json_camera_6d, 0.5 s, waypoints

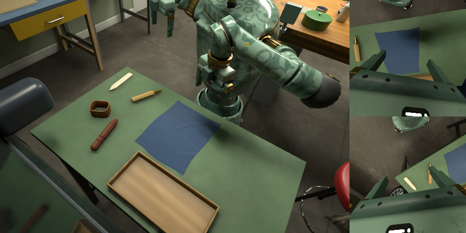R -54 -374 875, -7 64 76, 56 66 -50, 110. L 118 -80 704, -7 64 76, 56 66 -50, 110. Base. Camera 1505, 7 -64 -76
{"right": {"position": [-0.054, -0.374, 0.875], "rotation": [0.823, -0.396, 0.406, 0.564, 0.655, -0.503], "gripper": 0.110}, "left": {"position": [0.118, -0.080, 0.704], "rotation": [0.824, -0.393, 0.408, 0.563, 0.656, -0.503], "gripper": 0.110}, "base": [0.000, 0.000, 0.000]}

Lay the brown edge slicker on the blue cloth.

{"right": {"position": [-0.054, -0.374, 0.875], "rotation": [0.823, -0.396, 0.406, 0.564, 0.655, -0.503], "gripper": 0.110}, "left": {"position": [0.118, -0.080, 0.704], "rotation": [0.824, -0.393, 0.408, 0.563, 0.656, -0.503], "gripper": 0.110}, "base": [0.008, 0.009, 0.052]}
